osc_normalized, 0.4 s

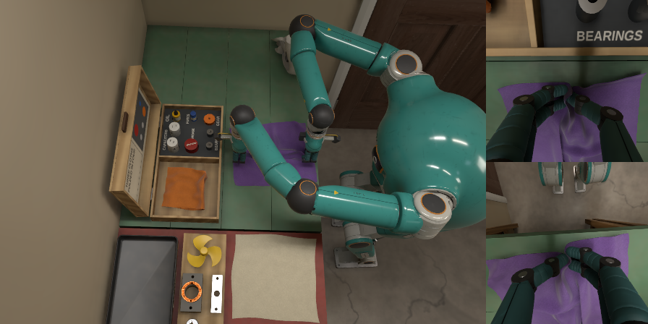R 358 -55 775, 1 2 -100, 1 100 2, 0, tips 0 -7 142, 12 7 144, -12 9 145. L 587 -46 774, 0 2 -100, -6 -100 -2, 0, tips 0 7 142, 12 -7 144, -12 -7 144. Base. Camera 620 637 2126, -3 -44 -90, -100 -1 4

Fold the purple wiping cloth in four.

[0.002, 0.001, -0.005, 0.000, 0.000, 0.000, 0.99, 0.000, 0.000, 0.000, 0.000, -0.001, -0.002, 0.000, 0.000, 0.003, 0.001, 0.002, -0.003, 0.000, 0.000, 0.000, 1.00, 0.000, -0.037, -0.034, 0.000, 0.031, -0.021, 0.000, 0.030, -0.020, 0.000, 0.000, 0.000]
